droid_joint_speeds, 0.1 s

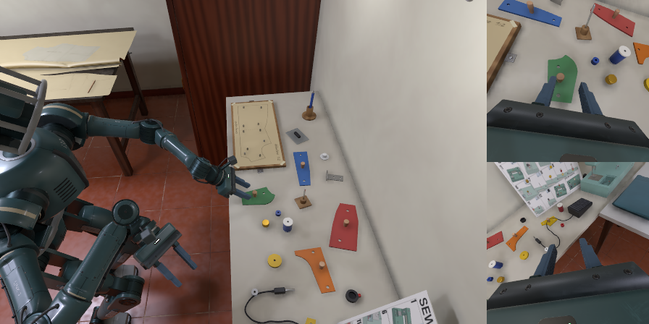R joints 80 60 -61 118 -143 109 78, 511 -373 231, 60 -54 -59, -66 -75 1, 44. L joints 74 6 -76 61 -149 65 59, 697 5 59, 73 -2 -68, -3 -100 0, 44. Torso joints 257. Base. Camera 660 -731 979, 3 69 -72, 99 -9 -5

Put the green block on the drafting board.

[0.00, -0.01, 0.00, -0.01, -0.01, 0.00, 0.00, 0.60, -0.04, 0.03, -0.01, -0.04, -0.01, -0.08, -0.02, 0.60, 0.000, 0.000, 0.000, 0.00]
